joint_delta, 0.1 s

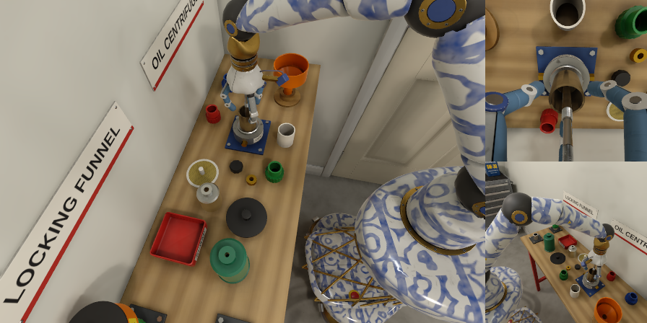R joints 38 35 -1 84 1 61 -83, 472 -321 123, 0 0 -100, 71 70 0, 63, tips 0 -40 147, 34 20 147, -34 20 147. Torso joints 525. Base. Camera 474 164 665, 3 -51 -86, -100 4 -6

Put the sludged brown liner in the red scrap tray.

R486509480510514480490492t500504499i496498499m504498499 B500500500
